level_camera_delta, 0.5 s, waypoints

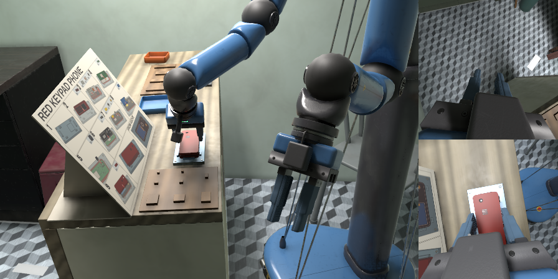R -91 550 969, 0 88 47, 100 0 -1, 51. L 92 421 469, -34 82 -46, -81 0 59, 30. Base. Camera 592, -3 50 86, 100 6 0

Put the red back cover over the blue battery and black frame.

R500500500500500500515 L500500500 B500500500
